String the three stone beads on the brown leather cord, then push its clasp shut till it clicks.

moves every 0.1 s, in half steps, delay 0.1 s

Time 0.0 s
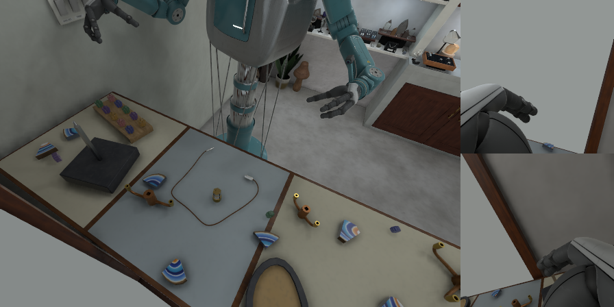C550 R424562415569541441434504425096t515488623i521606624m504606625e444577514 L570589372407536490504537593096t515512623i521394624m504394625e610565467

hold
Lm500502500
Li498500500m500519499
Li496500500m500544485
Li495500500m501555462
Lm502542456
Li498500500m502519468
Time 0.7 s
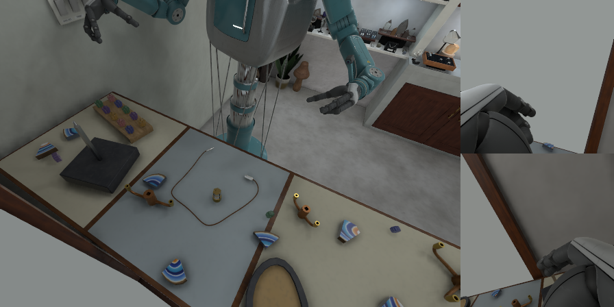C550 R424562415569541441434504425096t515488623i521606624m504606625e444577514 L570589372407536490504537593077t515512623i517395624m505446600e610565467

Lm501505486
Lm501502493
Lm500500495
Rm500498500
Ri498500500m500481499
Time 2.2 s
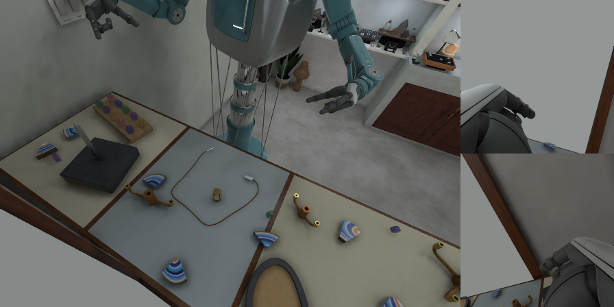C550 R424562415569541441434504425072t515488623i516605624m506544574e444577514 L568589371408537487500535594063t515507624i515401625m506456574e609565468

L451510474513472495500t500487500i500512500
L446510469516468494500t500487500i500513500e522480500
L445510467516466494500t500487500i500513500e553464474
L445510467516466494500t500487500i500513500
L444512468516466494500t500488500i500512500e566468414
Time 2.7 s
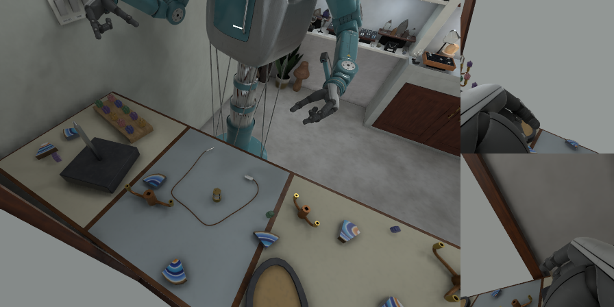C550 R424562415569541441434504425072t515488623i516605624m506544574e444577514 L556592363415543470478523595037t515489624i515418625m506456574e614561467

L444512468516464494500t500490500i500505500e538498408
L446516469519464494500t500498500i500505500e507526412
L447514467520466492500t500498500
L445514467517466493500i500504500
L445514467517466493500t501488498i502512498m500500498
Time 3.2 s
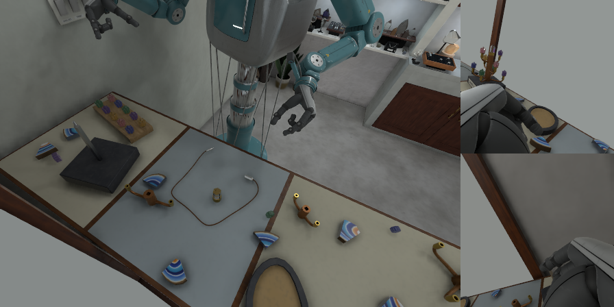C550 R424562415569541441434504425072t515488623i516605624m506544574e444577514 L541596354429553453451511586023t515480624i515428625m506456574e621563444

L445512467517466493500t500498500i500502500m500500501e408578446
L443512466517468493500i500497500m500500501e397572447
L443512466519468494500e383566452
L451510472516472494500i499497500e392550461
L463506480511478496500e416530472
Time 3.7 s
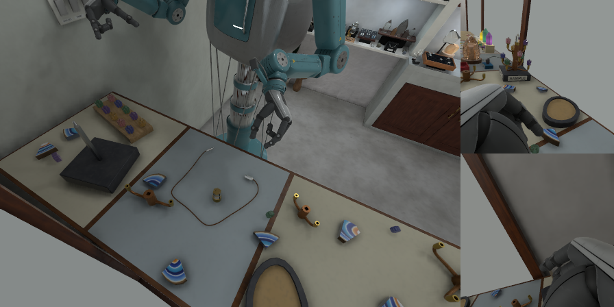C550 R424562415569541441434504425072t515488623i516605624m506544574e444577514 L526600345450565443426502567020t515477624i516429625m506456575e590585429

L479504488505486498500t500501500
L492502494503494499500
hold
hold
hold
B501500505
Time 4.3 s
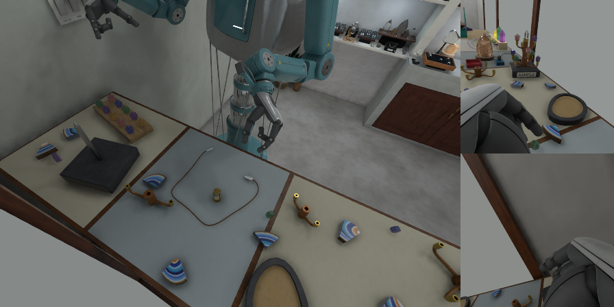C550 R424562415569541441434504425072t515488623i516605624m506544574e444577514 L523600343454567442422501563020t515478624i515429625m506456575e583587427

B504499518
B508498535
B512498550
B514498559
B515497563
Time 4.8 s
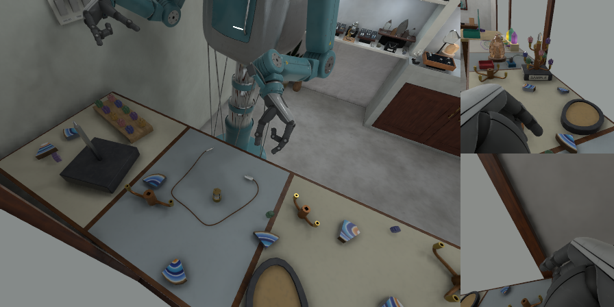C550 R430562401576541450444504417072t515488623i516605624m506544574e437577498 L537600341462567437415501553020t515478624i515429625m506456575e588587433

B514497561
B512498552
B509498539
B505499523
hold
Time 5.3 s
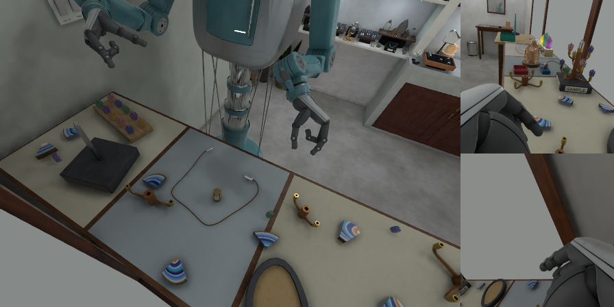C550 R443563379584541466461504408072t515488623i516605624m506544574e431577478 L560600341474567431406501535020t515478624i515429625m506456575e591587440

hold
hold
L500500500
hold
hold
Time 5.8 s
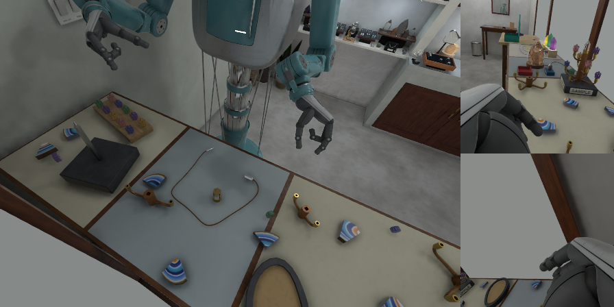C550 R444562379585541466461504408072t515488623i516605624m506544574e431577479 L561600341475567431406501535020t515478624i515429625m506456575e591587440

hold
R500508500e495506502 L500506500e500506500
R500522500e488518505 L500522500e500520500
R498538499e484532506 L500538500e500534500
R498548499e486540506 L500550500e499542502
R500554500e488544507 L500554500e499542502
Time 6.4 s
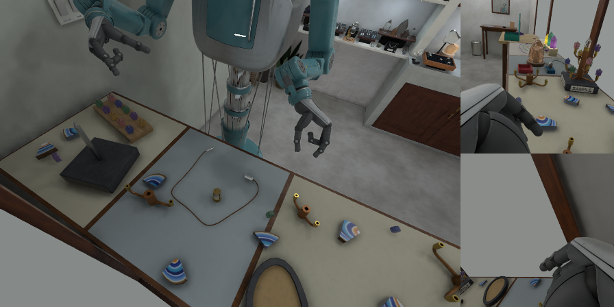C550 R444567379585541466461504408072t515488623i516605624m506544574e429581480 L561605342475567431406501535020t515478624i515429625m506456575e591591440

R500550500e488544507 L500550500e499542502
R500546500e488542503 L500544500e498542499
R500542500e488542501 L500542500e498542499
R500540500e488542503 L500542500e501542498
R500540500e486540502 L500540500e501542498
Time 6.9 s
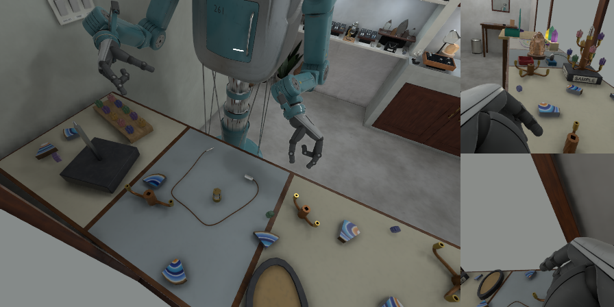C550 R444580379585541466461504408072t515488623i516605624m506544574e426592481 L561618341475567431406501535020t515478624i515429625m506456575e591602441

R500532500e484538501 L500532500e502542496
R502518501e482526500 L500518500e500532496
Re487510500
hold
hold
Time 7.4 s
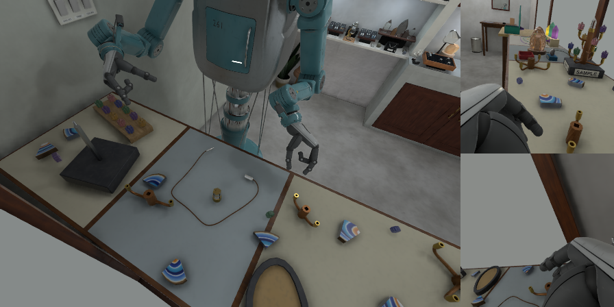C550 R444587379585541466461504408072t515488623i516605624m506544574e422600481 L561624341475567430406501535020t515478624i515429625m506456575e591611440

R500502500
hold
R500502500t500503501i499498501 L498502499
R507508499499496502500t500508501i499492501 L489504490504494500500
R515518496499490506500t500511501i500488501 L476506477509486500500
R523530494499484511500t500512500i500489500 L460510463513480500500e430514433
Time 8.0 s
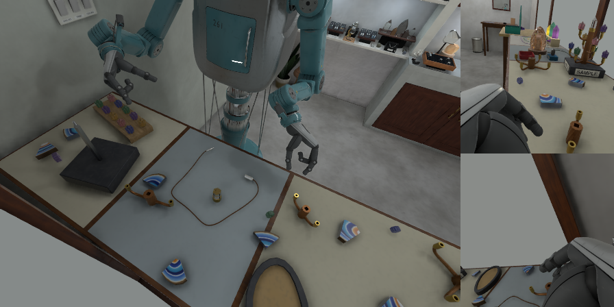C550 R445588379585542468463503407063t515493624i515599626m506544574e422600481 L559625340477569431405500532020t515478624i515429625m506456575e586612437

R529538492497480514500t500510498 L451512454516476499500e429504408
R536542491497478516500t500511492i500492491 L449514450519472498500e418496404
R536544491498478517500t500513483i500488483 L449514450521470499500e405488411
R536544491498476517500t500510485i501489484 L447514450521472499500
R537544492499476515500t500509489i501491490 L447512450519472498500
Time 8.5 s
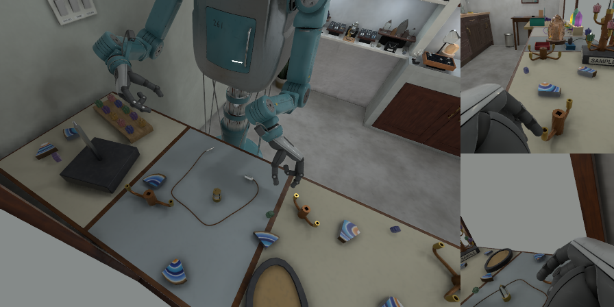C550 R452597377583552481479498402037t516511617i515582618m506544574e424600477 L548629329492578438401498511020t515478624i515429625m506456575e568612418

R537544492499476515500t501510496i501490497 L448512448519472498500
R537544492497476516500t501510498i501490499 L450512451518474500500
R537544492497476516500t501511500i501489500 L460510463513480500500
R537544492498478517500t501507500i501495500 L475508474510486498500
R539542492498478517500t501505500i501496500 L488506488506492501500
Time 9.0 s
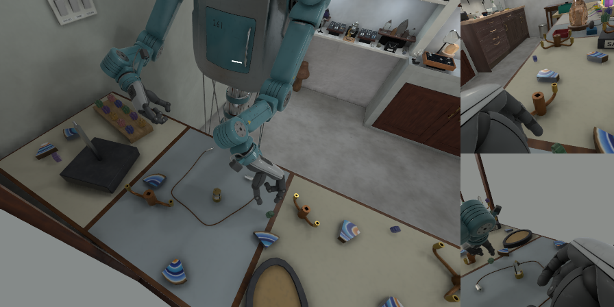C550 R462610375577564498502494400015t517525606i517567608m506544574e426598470 L536632317506587451401500487020t515478624i515429625m506456575e545600399

R537542492497478516500t500501500i500499500 L495502496502498501500
R539544492497476516500t500498499i501494498m500500499
R537544492498476517500t500497500i500499500m500500501
R537544492498476517500t500501500i500499500m500500501
R539544492498478517500t501507498i501495498m500500498
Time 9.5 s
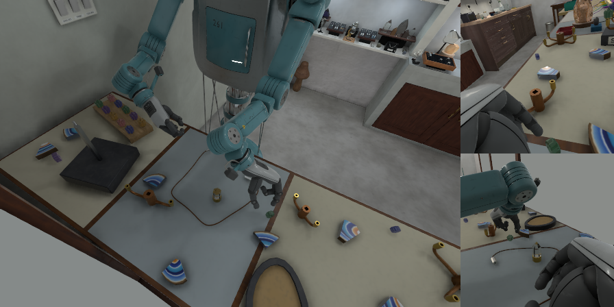C550 R472622374566575512524494403009t517528606i518561607m506543574e431596462 L534633316508588454401500483020t515478624i515429625m506456575e542597396

R539544492497478516500t500502500i500501500m500500499
R539544492497478516500t500501500m500501500
R537542493497478516500m500500501
R534538494497480514500m500500501
R527530495499484511500
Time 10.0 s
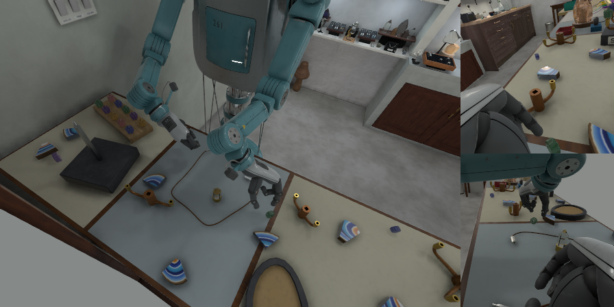C550 R482635372549584523547498412007t517532606i518563607m506544574e440593451 L534633316508588454401500483020t515478624i515429625m506456575e542597396

R518520495500488509500
R510510498
hold
hold
hold
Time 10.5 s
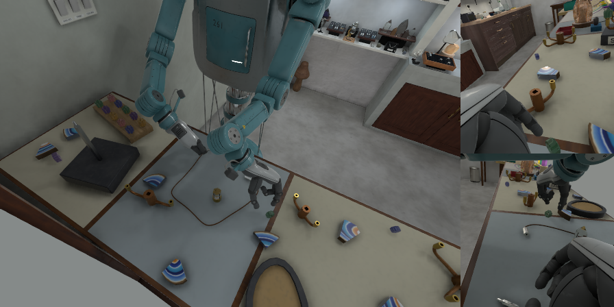C550 R485638372542587527553500415007t517532606i518563608m506544574e442591448 L534633316508588454401500483020t515478624i515429625m506456575e542597396

R508512506e498502504 L506508496500494500500
R519526511498498499500e499504506 L512516495500486500500
R523538516498496499500e505508507 L518524491500480500500
R523542516500496500500e509508504 L521528488500476500500
R515536510e506504501 L518530491500480500500
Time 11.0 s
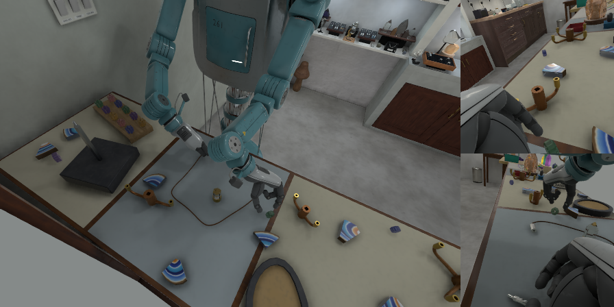C550 R489644374542587527554499416007t517532606i518563608m506544574e442592449 L537637314513588455404500473020t515478624i515429625m506456575e541594393

R507526504e504498497 L511528496500488500500
L505524498
L503518499
hold
Ri499500501
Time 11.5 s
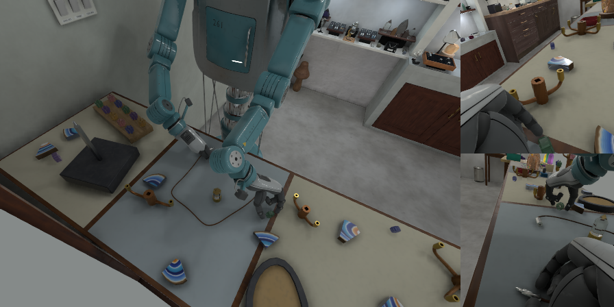C550 R491648375542587527555500416006t518532606i518563607m506544574e443592449 L539643314517588456406500465020t515478624i515429625m506456575e539590389

hold
R499506502t499499501
hold
Rt500504501i501495501 Lt500495500i500504500
R499506502
Rt500504500i501495500 Lt500495500
Rt499503500i500495500 Lt500496500i500504500
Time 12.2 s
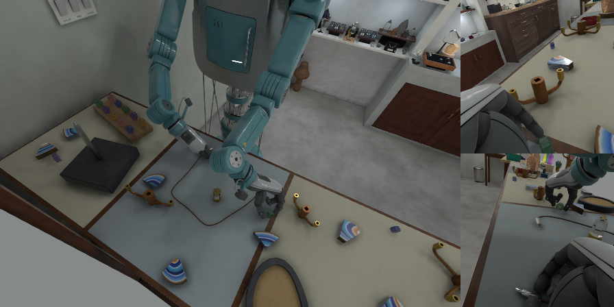C550 R491648375542587527555499416001t518535606i519558608m506544574e443592449 L539643314517588456406500465014t515473624i515432625m506456574e539590389

Ri500495500 Lt500496500i500504500
Rt499502500i500495500 Lt500496500i500504500
Rt499502500i500496500 Lt500501500i500499500
Rt499503500i500499500 Lt500497499i500503499m500500499
Rt499500499i500499499 Lt500494498i501506498m500500497
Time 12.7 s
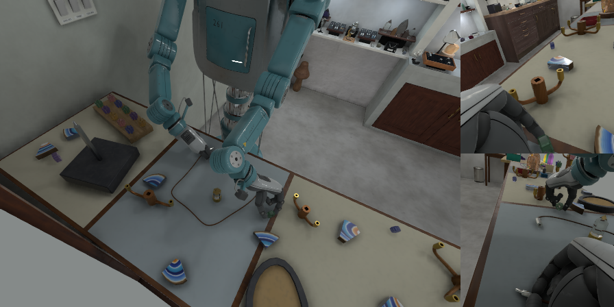C550 R491648375542587527555499416000t518537606i519553608m506544574e443592449 L539643314517588456406500465011t515471624i515434625m506456574e539590389

Rt500502498i501497498m500500497
L499494502m500500497
Ri501496499m500500497 L496482505499504502500m500500497
Rm500500497 L492480512496512500500m500500497
L487488522489524499500m500500497
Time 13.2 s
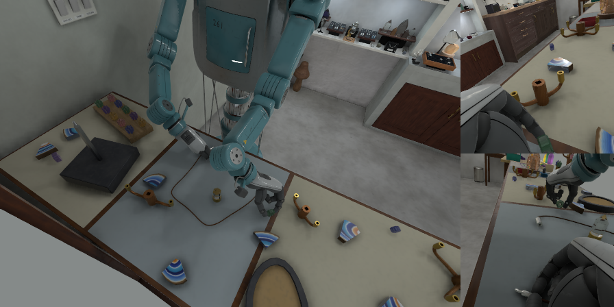C550 R491648375542587527555499416000t518536606i520553608m506544571e443592449 L539640314515588455405499468009t515470624i516435625m506456570e540591390

R499498502m500500497 L482498531487532498500
R498486504 L480500537487536500500m500500497
R498478504496506507500m500500497 L479500534487536500500
R498478504492514516500t500502500i500498499 L481500535487534500500
R498482508489520522500m500500499 L481502535485534499500t501495499m500499498e550532553
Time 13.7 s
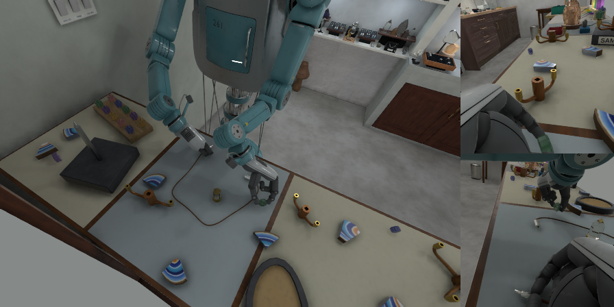C550 R490645375538590523551501414000t518536606i520552608m506544566e440593452 L533639323498581442400498500009t515470624i516435625m506456566e550607410

R498482508487524522500m500500501 L482502533485536499500e560528545
R500484509486526524500t500502499 L482502533487536500500e563522540
R500484509485526526500t500503498i500497498 L482502533488534503500e561518539
R499484506485524526500t500504498 L482500533487534505500
R499486506487524527500i500496498m500501499 L482502531488536505500
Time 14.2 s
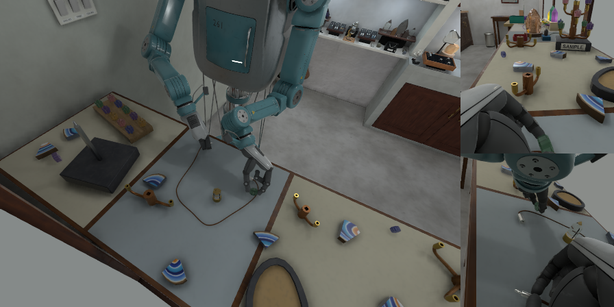C550 R489641377522597506532499405000t518536606i519552608m506544567e435597459 L528639331480574436404499529010t516470624i516435625m506455564e563612419

R498486508487526527500i501496498m500501498 L482502531488536505500
R501486507485526526500 L482502531488536507500
R499486506485524526500 L482502531489534508500
R499488506487524527500 L481502531489534508500
R499488506487526527500t500503499i500497498 L481500529489536508500e563488513
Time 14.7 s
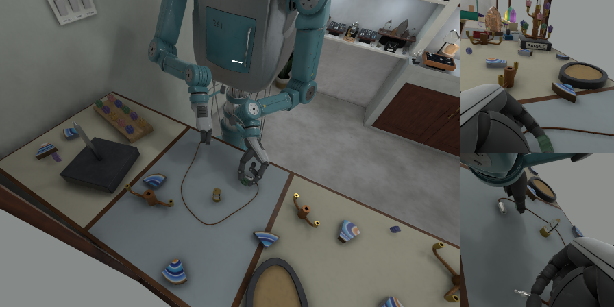C550 R488637378495599490509491401000t518536606i519552608m506545565e442602463 L521639341453565440421498561010t516470624i516435625m506455564e581613429

R502486505487526527500m500499501 L481500529488536510500e565484507
R502486505485524526500m500499502 L481502529490536511500e560482505
R499488506487524527500 L481502529490536511500e555480502
R499490506487524527500e534498485 L481502529492536512500
R500490504487526527500e527490476 L481502529494534513500
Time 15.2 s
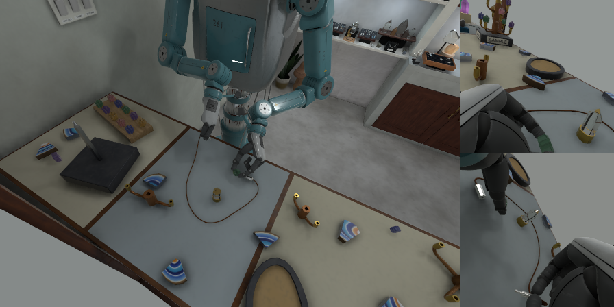C550 R487634379468593482490478403000t518536607i519552608m506544567e451603461 L515639349429554454445498584010t516470624i516435625m506455564e597608430

R500490504489522523500e523486471 L482502527494534513500
R501492503491516518500e516488477 L481500526494536513500
R499496502494510513500e511492486 L481502526494536513500
L480502528496536513500
L480500528497536512500
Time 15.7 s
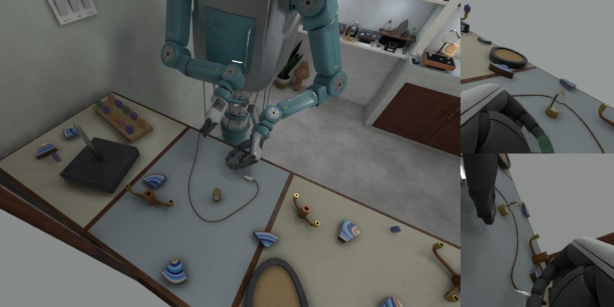C550 R486632380453586481481469407000t518536607i519552608m506544567e455601456 L509639357412543478475498597010t516470624i516435625m506455564e605604428

L481500526498534513500
L479502525498534513500
L479502525499536515500
L476502526500536513500
L476502526502536514500
